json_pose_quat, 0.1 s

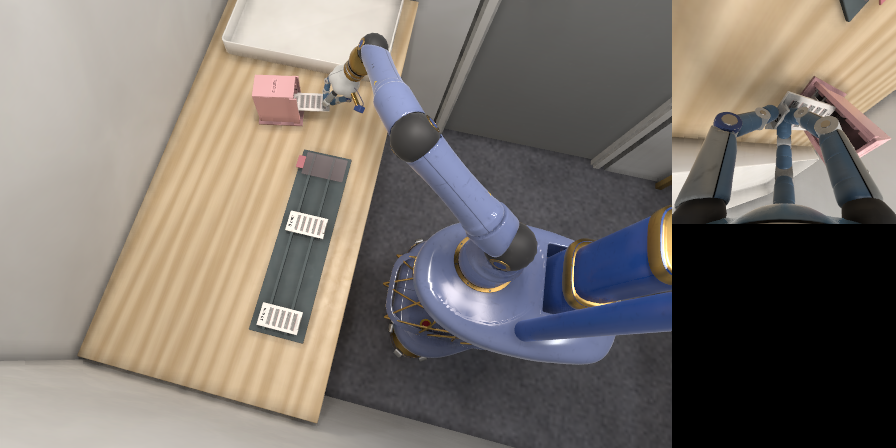R 579 -377 79, 47 6 -88, 86 18 47, 4, tips 0 -16 146, 6 4 146, -6 4 147. Base. Camera 370 314 1106, 9 -30 -95, -97 -24 -1
{"arm": {"position": [0.579, -0.377, 0.079], "rotation": [0.168, 0.617, 0.748, 0.177], "gripper": 0.004, "thumb": [0.000, -0.016, 0.146], "index": [0.006, 0.004, 0.146], "middle": [-0.006, 0.004, 0.147]}, "base": [0.000, 0.000, 0.000]}

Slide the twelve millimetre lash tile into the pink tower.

{"arm": {"position": [0.583, -0.377, 0.080], "gripper": 0.000, "thumb": [0.000, -0.010, 0.144], "index": [0.000, 0.000, 0.142], "middle": [0.001, 0.000, 0.143]}}
